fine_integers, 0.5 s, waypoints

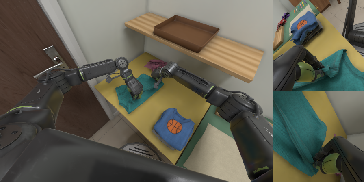R 592 -12 38, 23 -29 -93, 52 84 -13, 0, tips 14 39 125, 21 50 126, 4 48 126, -12 47 122, -28 49 109. L 413 116 52, -1 0 -100, 48 88 -1, 0, tips 15 -39 126, 22 -52 126, 4 -52 126, -12 -47 122, -28 -49 109. Base. Head 14 55. Camera 93 19 602, 55 14 -82, 25 -97 0
59232,-1231,3837,7323,27190,-3190,0,1402,3947,12510,2116,5036,12567,377,4798,12601,-1241,4668,12192,-2768,4909,10940,41300,11575,5240,-7805,-30343,110,0,1473,-3885,12573,2193,-5197,12616,421,-5200,12554,-1250,-4729,12195,-2801,-4936,10921,0,0,0,2524,9605

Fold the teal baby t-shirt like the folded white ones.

59257,-1217,3877,7329,27171,-3172,0,1703,6103,11695,1979,3778,12045,461,4231,12334,-1241,4757,12154,-2755,4953,10939,41359,11713,5190,-7813,-30357,84,0,1645,-6209,11693,1961,-3900,12044,432,-4619,12248,-1246,-4735,12187,-2788,-5010,10920,-48,32,0,2512,9590
